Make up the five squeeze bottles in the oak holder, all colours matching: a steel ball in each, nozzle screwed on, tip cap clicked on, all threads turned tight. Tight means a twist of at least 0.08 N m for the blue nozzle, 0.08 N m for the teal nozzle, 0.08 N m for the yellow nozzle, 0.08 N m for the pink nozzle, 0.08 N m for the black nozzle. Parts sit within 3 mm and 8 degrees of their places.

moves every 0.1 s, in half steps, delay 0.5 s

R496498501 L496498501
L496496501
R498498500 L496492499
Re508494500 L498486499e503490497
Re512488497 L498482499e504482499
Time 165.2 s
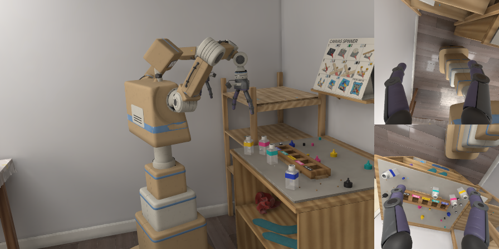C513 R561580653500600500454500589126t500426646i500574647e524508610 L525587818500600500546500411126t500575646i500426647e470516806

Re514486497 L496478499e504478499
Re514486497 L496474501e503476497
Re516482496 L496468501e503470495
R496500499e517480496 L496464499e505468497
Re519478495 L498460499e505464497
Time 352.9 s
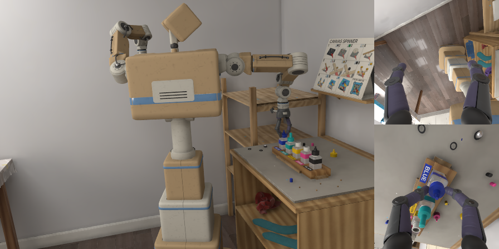C513 R623630704500600500583500555029t500477646i500523646e628532659 L431549788500600500599500487126t500575646i500426647e411477734

R470492562500436500500t500504500i500495500e489564551
R467500567500422500500i500495500e486554567
R467508567500418498500e485534572
R466518563500414498500i500497500e483524572
R469524559500414500500t500506498i500491497e483510572
R470532553500418500500t500503499i500496499e482504568
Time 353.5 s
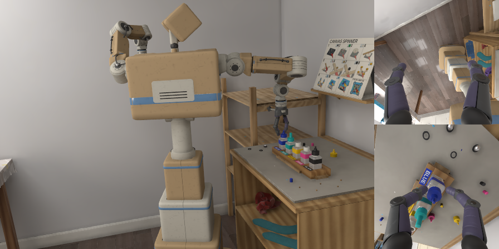C513 R621628710500600500573500568038t500473646i500527646e628537662 L431549788500600500599500487126t500575646i500426647e411477734

R470540552502416500500t500508498i500489497e478506567
R472548544502424498500t500497502i500504502
R473552538502436498500
R477544524500460500500
R486532512500480500500t500498500
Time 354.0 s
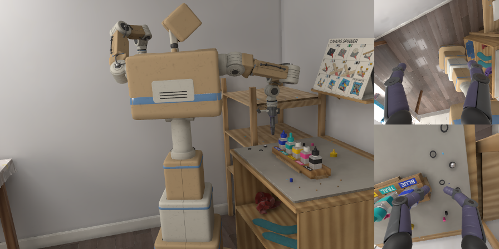C513 R613632727500600499508501600026t500478645i500521646e624546679 L431549788500600500599500487126t500575646i500426647e411477734

R493514503
R496502499
hold
hold
hold
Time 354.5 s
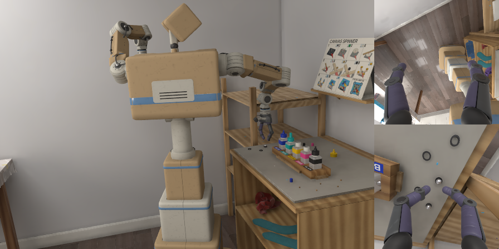C513 R606645739500600499449501586025t500478646i500520647e617551693 L431549788500600500599500487126t500575646i500426647e411477734

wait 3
R499512496
R501528496
R500532498
R498524500t500505500i500495500
R496514497
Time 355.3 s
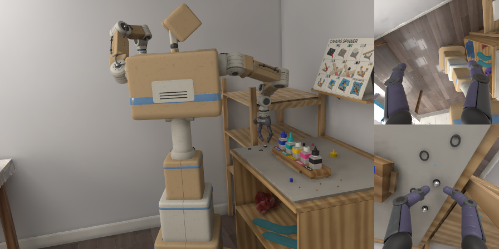C513 R605648740500600500447500585027t500478646i500521647e616552694 L431549788500600500599500487126t500575646i500426647e411477734

R498504498i500495500
Rt500505500i500494500
Rt500505500i500495500
Ri500495500
R499494496t500501500i500497499
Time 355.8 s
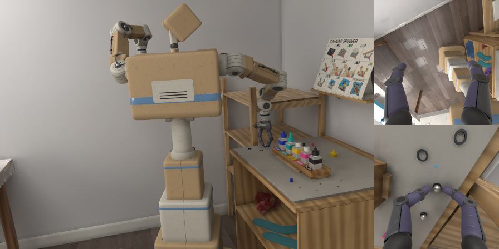C513 R605655739500600499447500585023t500480646i500520647e614555695 L431549788500600500599500487126t500575646i500426647e411477734

R499482486t500504498i500492497
R497466473t500507497i500487495
R498446453t500509496i500487494
R500434435t500509496i500486494
R501430419
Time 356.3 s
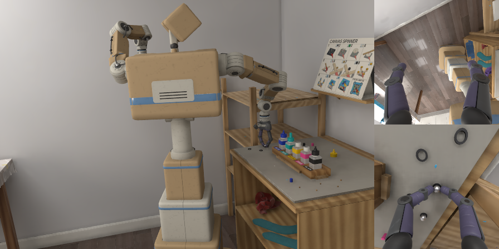C513 R606655739500600500447500585013t500485646i500515647e614555695 L431549788500600500599500487126t500575646i500426647e411477734

R501430405i500487495
R506434399
R511442396
R517450393
R524458389
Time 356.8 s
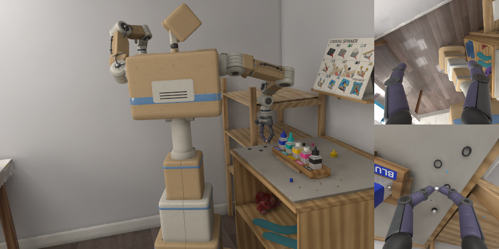C513 R606643728500600500447500585011t500486646i500513646e621549686 L431549788500600500599500487126t500575646i500426647e411477734

R532468390
R542476390e484426408
R554484396e478430423
R558492403e475442436
R560498417
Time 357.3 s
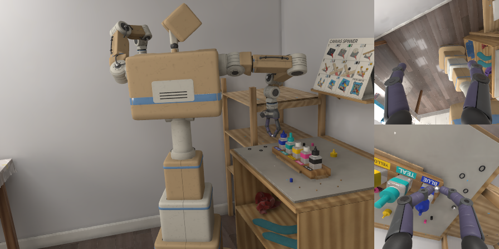C513 R609629702501600500447500585011t500486646i500513646e628533662 L431549788500600500599500487126t500575646i500426647e411477734

R557502431
R544504451
R528504469
R513502486
hold
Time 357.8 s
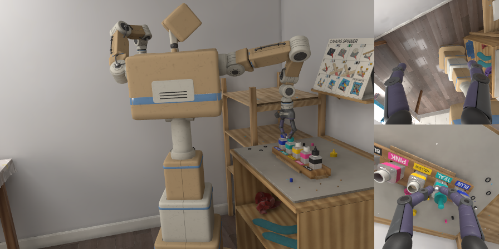C513 R623625675500600500447500585011t500486646i500513646e624514640 L431549788500600500599500487126t500575646i500426647e411477734

hold
hold
hold
R496498499
R496500501
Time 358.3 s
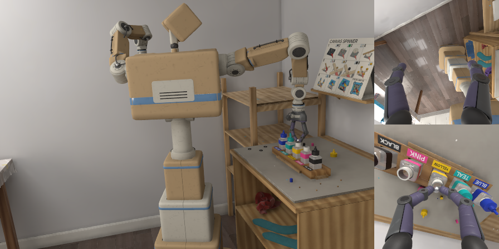C513 R632626666500600500446500584011t500486646i500513646e621510636 L431549788500600500599500487126t500575646i500426647e412477735

hold
R496500499
hold
R498498498
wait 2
Rt500507498i500490497
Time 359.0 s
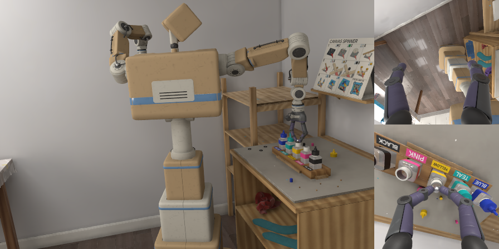C513 R631627666500600500447500585011t500486646i500513646e622510636 L431549788500600500599500487126t500575646i500426647e412477734

R496494497t500502499i500497499
Rt500499500i500501500
R500496500t500497500i500503500
R513498504t500495500i500505500
R530498512t500494500i500506500
R556508518503504496500t500497500i500504500
R577520524504508491500t500495500i500505500
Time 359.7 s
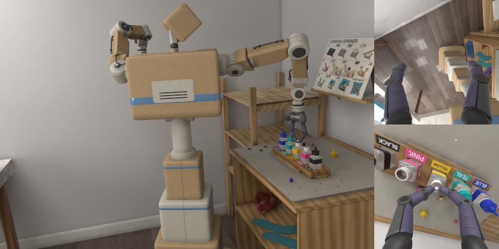C513 R631627666500600500447500585012t500486646i500514647e622510636 L431549788500600500599500487126t500575646i500426647e412477734

R596530530507512485500t500490500i500511500
R604534531509514481500t500490500
R611536528510516479500
R611536526510516479500
R603534525509512483500
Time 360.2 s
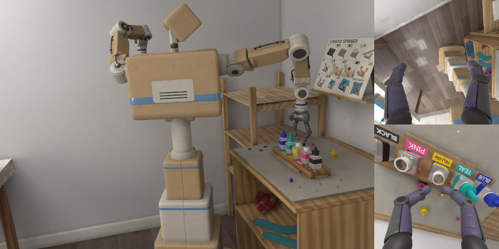C513 R638628669501600500447500585024t500479646i500520647e623512639 L431549788500600500599500487126t500575646i500426647e412477734

R590530520506508487500
R566526516
R539518509
R518508503
hold
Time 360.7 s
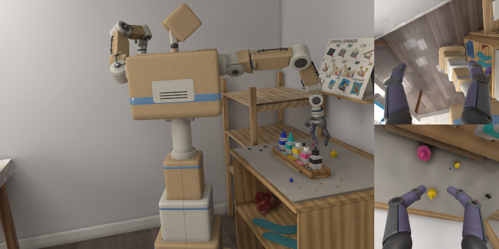C513 R666637677515599507459500591044t500469646i500530647e627525649 L431549788500600500599500487126t500575646i500426647e411477734

hold
hold
hold
R498510498
R498526498
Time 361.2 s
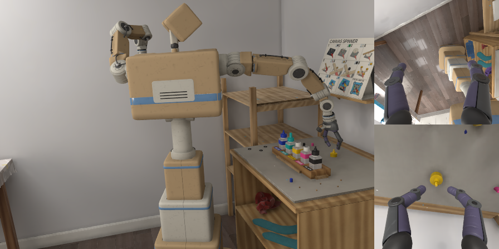C513 R682644681520598509462500592045t500469646i500531647e628537659 L431549788500600500599500487126t500575646i500426647e411477734

R498534498
R498534498
R498530498
R496522497t500505500i500494500
R496512497
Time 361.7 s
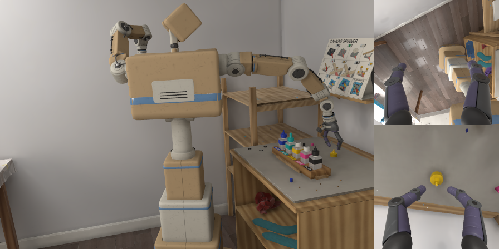C513 R682645681521597509462500592045t500469646i500531647e628538660 L431549788500600500599500487126t500575646i500426647e411477734

R496504499t500505500
Rt500505500i500494500
Rt500505500i500494500
Rt500505500i500494500
R498494498t500502500i500495499
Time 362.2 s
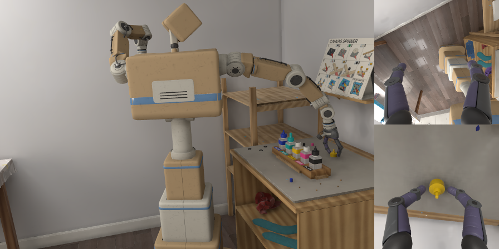C513 R683654681521597509462500592044t500470646i500530647e626547664 L431549788500600500599500487126t500575646i500426647e411477734

R495480503500496500500t500507498i500487496
R490460510500490500500t500512495i500480492
R480434523500470500500t500508497i500488496
R468418533498450500500t500506498i500491497
R455416534498434500500t500507498i500489497
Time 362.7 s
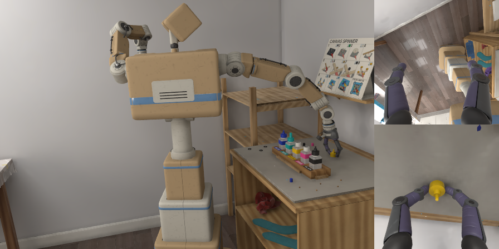C513 R682655681521597509462500592031t500477646i500524647e625548665 L431549788500600500599500487126t500575646i500426647e411477734

R443418532500422502500t500509497i500487496
R434428518500418502500t500510497i500484495
R428438503500416502500t500512496i500482494e491458448
R424452484500418502500t500513496i500480493
R418464469500416502500t500514495i500479492
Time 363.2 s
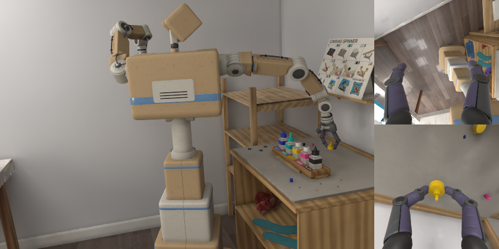C513 R679643686519597512444501583029t500477646i500522647e628535659 L431549788500600500599500487126t500575646i500426647e411477734

R419476455502416502500
R423486445501420504500
R422494437502420502500
R423500433502424502500e486472477
R430502436500436500500e487478479
